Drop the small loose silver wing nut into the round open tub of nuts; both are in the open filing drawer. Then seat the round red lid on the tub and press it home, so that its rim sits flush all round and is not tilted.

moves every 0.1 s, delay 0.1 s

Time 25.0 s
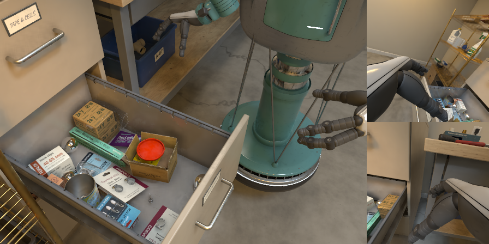C547 R491645472456583465428491569096t515488623i521606624m504606625e546611542 L561602350419540543546498589096t515512623i521394624m504394625e659617395

hold
Rm500498500
Ri498500500m500481499
Ri496500500m500456485
Ri495500500m501444462
Ri496500500m502457456
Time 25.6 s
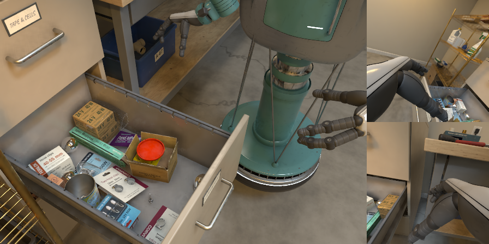C547 R491645472456583465428491569081t515488623i518606624m504563611e546611542 L561602350419540543546498589096t515512623i521394624m504394625e659617395

Rm502480467
hold
Rm501498493
Ri500497501m500500495
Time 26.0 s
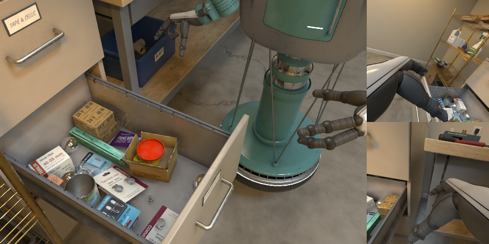C547 R491645472456583465428491569071t515488623i516605624m506543578e546611542 L561602350419540543546498589096t515512623i521394624m504394625e659617395

R499500493501498500500t500506501i500489501
R498500483502496500500t500511501i500484501
R496500470503493500500t500512501i500486500
R495501457504490499500t500513500i500488500
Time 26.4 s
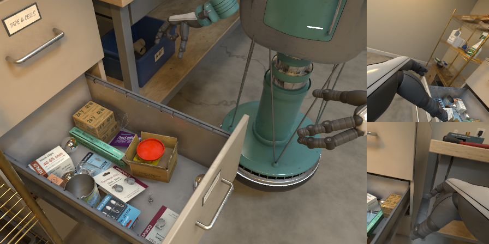C547 R490645465458584465424489564054t515497624i516590625m506544574e543615536 L561602350419540543546498589096t515512623i521394624m504394625e659617395

R494501449504488499500t500512500i500487500
R494500446504487499500t500513500i500487500
R494500446505487499500t500513500i500488500
R493500445505487500500t500511500i500488500
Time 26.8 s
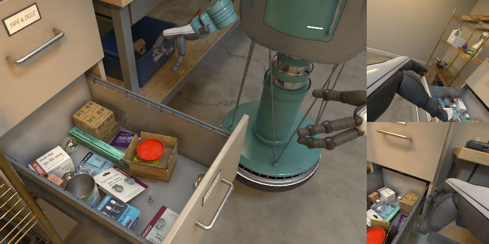C547 R488645443466587464414486549032t515512624i516575625m506544574e536625518 L561602350419540543546498589096t515512623i521394624m504394625e659617395

R493501445505487500500t500510500i500490500
R493501446505487499500t500509500i500496500
R494500446505487499500t500509500i499497500e480503457
R494500446504487499500t500503499i500495499
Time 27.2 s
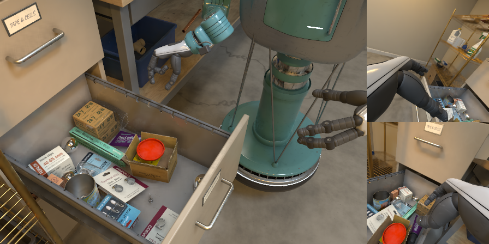C547 R485646419473590466406483531017t515523624i516567625m506544574e528628498 L561602350419540543546498589096t515512623i521394624m504394625e659617395

R494500446504487499500t501515496i502480494m500500497
R494501446504487499500t500503500i500499500m500500501
R493501446505487499500t501508499i501495499m500500499
R494501447505487499500t501516495i502489496m500500498
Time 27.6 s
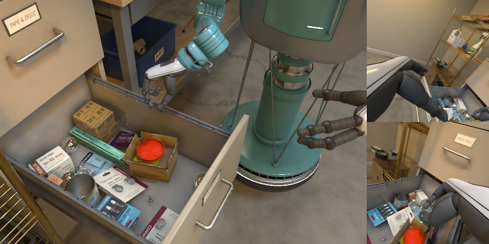C547 R482646397480593468402483512005t516531623i516559624m506544574e522626480 L561602350419540543546498589096t515512623i521394624m504394625e659617395

R495500455503489499500t499497501i499506501m500500501
R497500467502492500500t499493502
R498500481501495500500m500500502
R499501492
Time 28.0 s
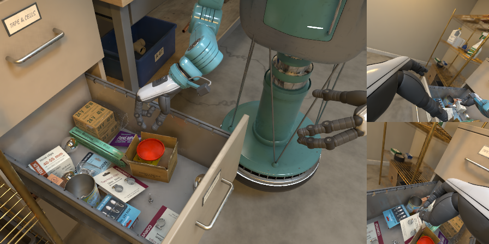C547 R481646382484594470401483499008t515530624i516563625m506544575e519622468 L561602350419540543546498589096t515512623i521394624m504394625e659617395

hold
R500500501
hold
R500503500 L500502500
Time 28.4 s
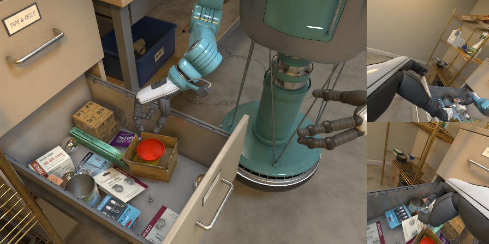C547 R481646381485594470401483499011t515528624i515565625m506544574e519622468 L561602350419540543546498589096t515512623i521394624m504394625e659617395

R500509500e505510499 L500508500e504506497
R500516500501500500500e509520498 L500517499e506513495
R500523500e510526497 L500523498501500500500e506519494
R500527500e510527498 L499526499e506520496
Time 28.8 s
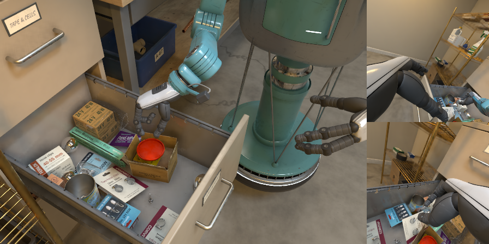C547 R481653381485594470401484498011t515528624i515565625m506544574e522629467 L561609350419540543546497589096t515512623i521394624m504394625e661622394

R500528500500500500500e509527499 L500527501e506521497
R500524500e506526498 L500525500e505521496
R500521500e505525498 L500522500e504521495
R500522500e505525499 L500521500e504520495
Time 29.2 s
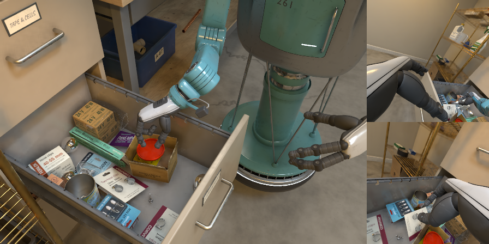C547 R481664382485594471401484498011t515528624i515565625m506544574e525640467 L561620350419540543546497589096t515512623i521394624m504394625e663631392

R500521500e504524498 L500521500e504520496
R500520500e504524498 L500521500e503520495
R500520500e504524498 L500520500e504520495
R500521500e504524498 L500520500e504519495
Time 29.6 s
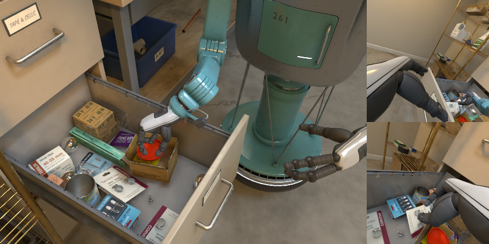C547 R481673382485594470401484498011t515528624i515565625m506544574e526650466 L561628350419540543546497589096t515512623i521394624m504394625e665640391

R500520500e504524498 L500520500e505519495
R500517500e505524497 L500517501e505518494
R500512500499500500500e505523496 L501512501e505517492
Re504514497 L501505501499500500500e505508493
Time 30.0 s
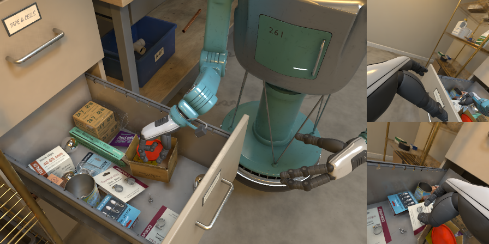C547 R481680381485594470401484499011t515528624i515565625m506544574e528661465 L561636350419540543546497589096t515512623i521394624m504394625e667647388

R500500500
hold
L500501500
hold
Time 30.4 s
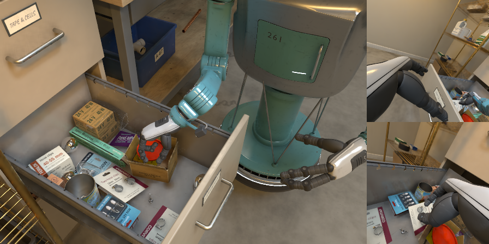C547 R481680381485594470401484499011t515528624i515565625m506544574e529662465 L561636350419541543546498589096t515512623i521394624m504394625e667647387

hold
R499507498502500499500e495500498
R498515495504500497500e486498495
R496525492508500494500e484496488
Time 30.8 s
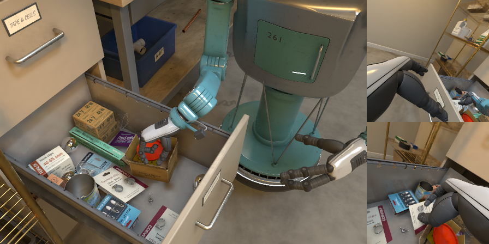C547 R480683381486595472401485498011t515528624i515565625m506544574e526661464 L561636350419541543546498589096t515512623i521394624m504394625e667647387

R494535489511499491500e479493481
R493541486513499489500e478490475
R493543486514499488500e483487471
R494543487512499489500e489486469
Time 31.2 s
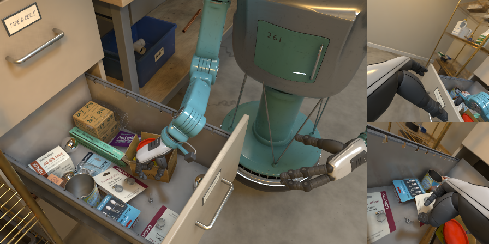C547 R478699376501599490400501496011t515528624i515565625m506544574e518657454 L561636350419541543546498589096t515512623i521394624m504394625e667647387

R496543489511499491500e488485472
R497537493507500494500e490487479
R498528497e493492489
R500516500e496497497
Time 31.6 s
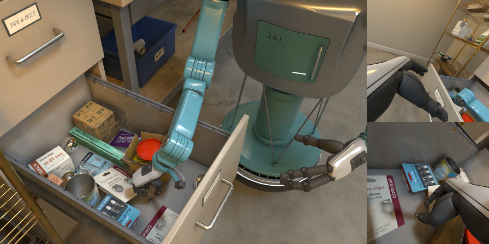C547 R477715373510599501401510496011t515528624i515565625m506544574e514652445 L561636350419541543546498589096t515512623i521394624m504394625e667647387

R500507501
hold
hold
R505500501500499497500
